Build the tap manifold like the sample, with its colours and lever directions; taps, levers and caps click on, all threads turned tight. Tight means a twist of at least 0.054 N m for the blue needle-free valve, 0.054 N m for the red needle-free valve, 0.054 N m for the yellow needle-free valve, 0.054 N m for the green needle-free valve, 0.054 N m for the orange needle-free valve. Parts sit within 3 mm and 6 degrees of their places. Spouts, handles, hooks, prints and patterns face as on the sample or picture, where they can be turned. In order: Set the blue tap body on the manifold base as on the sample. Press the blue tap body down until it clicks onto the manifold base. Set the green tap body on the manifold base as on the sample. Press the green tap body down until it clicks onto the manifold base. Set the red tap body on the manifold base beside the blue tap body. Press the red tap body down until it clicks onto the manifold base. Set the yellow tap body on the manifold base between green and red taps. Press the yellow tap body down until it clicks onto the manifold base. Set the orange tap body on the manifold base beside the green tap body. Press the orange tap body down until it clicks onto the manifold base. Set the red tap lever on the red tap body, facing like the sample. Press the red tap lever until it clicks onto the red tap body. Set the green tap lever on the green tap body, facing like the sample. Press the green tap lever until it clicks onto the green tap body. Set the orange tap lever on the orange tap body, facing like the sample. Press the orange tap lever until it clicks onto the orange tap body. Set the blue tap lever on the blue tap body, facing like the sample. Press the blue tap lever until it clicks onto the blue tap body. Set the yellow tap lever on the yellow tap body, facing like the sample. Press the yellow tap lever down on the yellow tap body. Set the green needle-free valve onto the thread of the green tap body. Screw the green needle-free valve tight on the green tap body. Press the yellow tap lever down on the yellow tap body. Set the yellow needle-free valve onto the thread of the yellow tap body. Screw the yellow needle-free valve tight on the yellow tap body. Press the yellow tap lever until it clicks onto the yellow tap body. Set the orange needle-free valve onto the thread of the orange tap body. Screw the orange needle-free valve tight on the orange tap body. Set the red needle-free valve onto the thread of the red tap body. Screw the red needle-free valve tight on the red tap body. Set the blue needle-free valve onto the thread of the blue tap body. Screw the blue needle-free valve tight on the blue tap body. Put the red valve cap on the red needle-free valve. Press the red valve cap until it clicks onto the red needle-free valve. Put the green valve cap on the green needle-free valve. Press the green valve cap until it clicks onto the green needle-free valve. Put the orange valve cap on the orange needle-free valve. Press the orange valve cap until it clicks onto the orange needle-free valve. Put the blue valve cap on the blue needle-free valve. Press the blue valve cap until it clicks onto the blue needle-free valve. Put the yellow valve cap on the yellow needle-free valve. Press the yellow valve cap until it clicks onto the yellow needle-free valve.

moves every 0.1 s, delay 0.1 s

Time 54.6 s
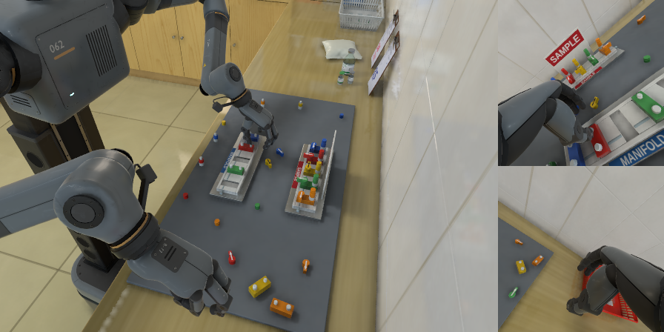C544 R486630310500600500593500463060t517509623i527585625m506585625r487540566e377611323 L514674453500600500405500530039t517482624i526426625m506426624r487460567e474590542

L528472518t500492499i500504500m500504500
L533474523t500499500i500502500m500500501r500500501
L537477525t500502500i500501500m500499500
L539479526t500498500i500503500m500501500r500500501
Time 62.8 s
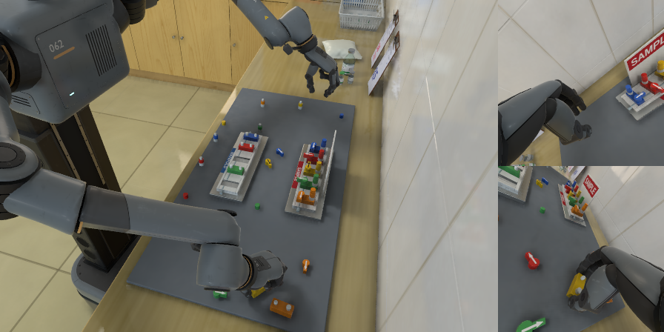C544 R513684343499600500580501560046t517514624i526576625m506577625r487540566e419592330 L563649485500600500405500532029t517476623i526430625m506430625r487460567e470572546

Rt501511499i500496499e490517497
Rt501511499i500494500m500494499r500500497e490517498
Rr500500497e491518499
R500498500r500500497e492515500
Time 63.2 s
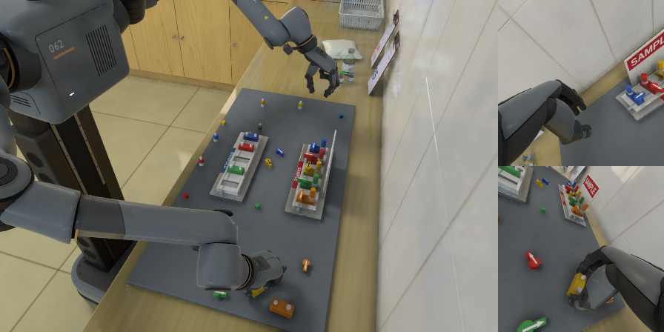C544 R512684343499600500580501560044t517517623i526577625m506577624r487540563e415598329 L562649485500600500405500532029t517476623i526430625m506430625r487460567e470572546

R499495501r500500497e495506499
R499491502500505500500e495493495
R499487505500514500500r500501497
R499487508500521500500
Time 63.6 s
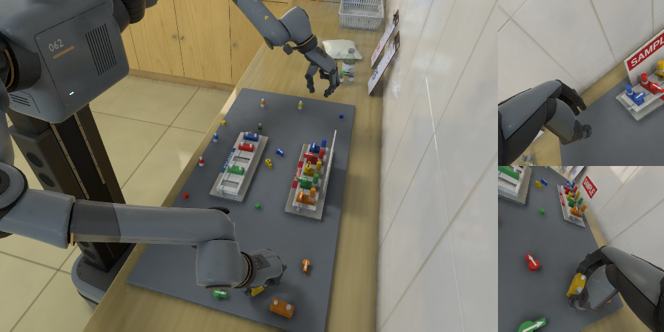C544 R512682343499600499582501558043t517516623i526576625m506576625r487540560e412600328 L563649485500600500405500532029t517476623i526430625m506430625r487460567e470572546

R498491511500525500500e489493493
R497496512501526500500r500501499e484509495
R497498513501528500500e485520498
R498497516500533501500
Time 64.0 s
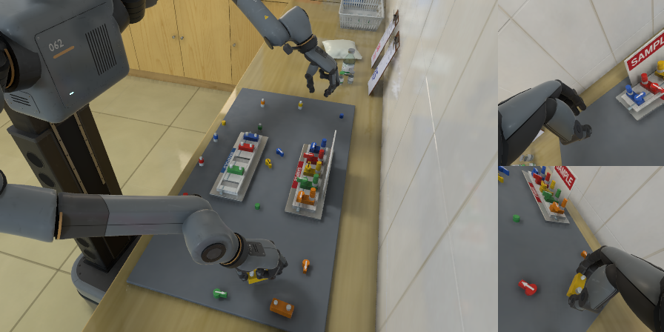C544 R512678347499600499597501526043t517516623i526576625m506576625r487541557e406597325 L562649486500600500405500532029t517476623i526430625m506430625r487460567e470572546

R498495522499535500500
R497493531499528499500
R496492540500518499500
R495491547500509500500
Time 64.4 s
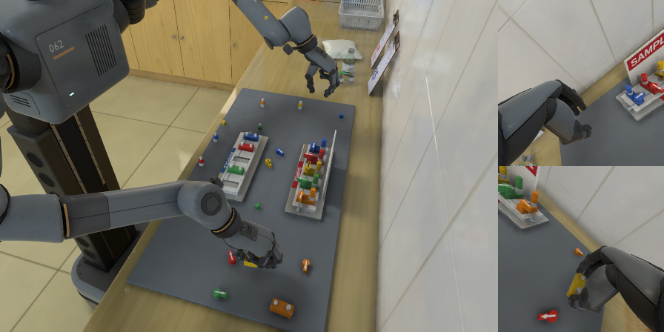C544 R510676356499600499598501480043t517516623i526576625m506576625r487542557e404607327 L563649485500600500405500532029t517476623i526430625m506430625r487460567e470572546

R494492550e515507510
R494493552e518506512
R493495553500500501500e519509514
R493496553e520511517
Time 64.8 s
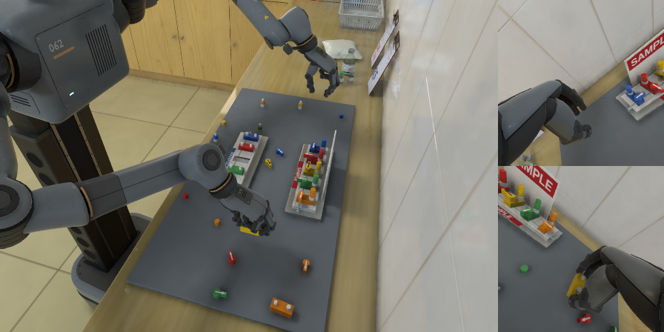C544 R508673377499600499596500472043t517516623i526576625m506576625r487542557e410611331 L563649485500600500405500532029t517476623i526430625m506430625r487460567e470572546

R493497553e521511520
R494498553e522511523
R494499553e523512526
R493499553499500501500e523511528
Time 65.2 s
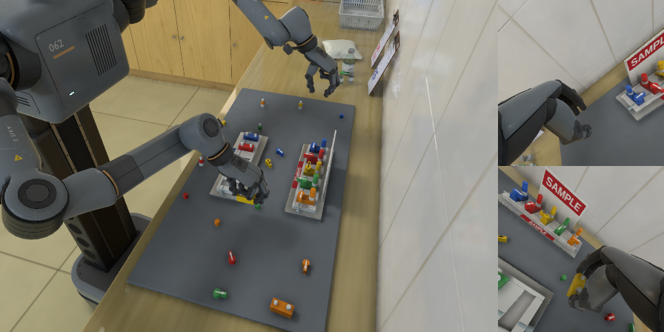C544 R505671400499600499596501472043t517516623i526576625m506576625r487542557e419616340 L563649485500600500405500532029t517476623i526430625m506430625r487460567e470572546

R493499553e523510531
R494500553e521509533
R494501552e519509534
R493506548e516509534
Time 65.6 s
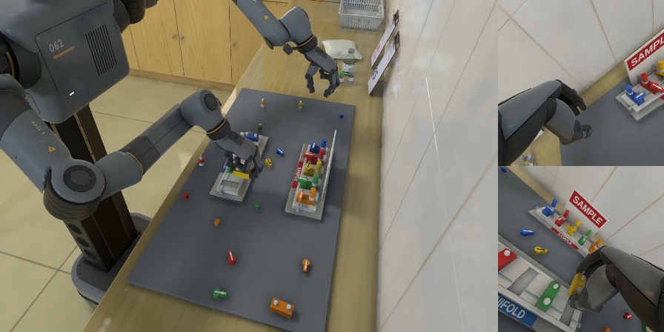C544 R502671423498600499596501472043t517516623i526576625m506576625r487542557e428621353 L563649485500600500405500532029t517476623i526430625m506430625r487460567e470572546

R494510543e512508532
R496510530
R498508517
R499505507
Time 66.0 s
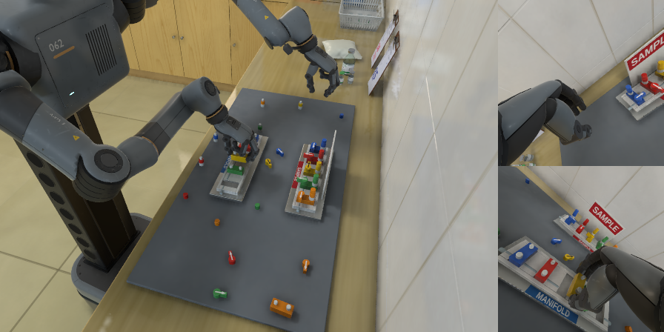C544 R499674441498600498596501472043t517516623i526576625m506576625r487542557e434624367 L563649486500600500405500532029t517476623i526430625m506430625r487460567e470572546

R499501501
hold
hold
R502500501500500499500
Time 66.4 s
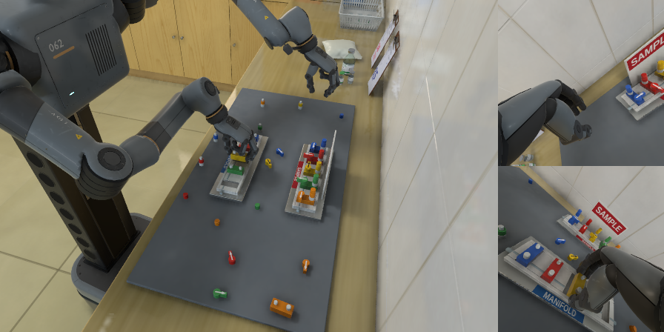C544 R499675443499600499596501472043t517516623i526576625m506576625r487542557e434625368 L563649485500600500405500532029t517476623i526430625m506430625r487460567e470572546

R503501502
R503503502500500499500
R503505501
R501506500501500499500
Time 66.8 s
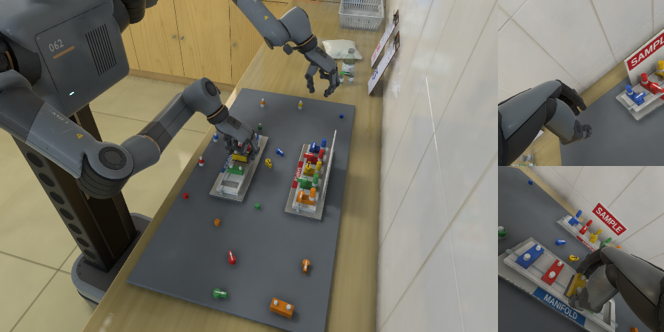C544 R500676443500600498596500472043t517516623i526576625m506576625r487542557e434625369 L563649485500600500405500532029t517476623i526430625m506430625r487460567e470572546

R500506500
R500505500
R500503500
R500502500
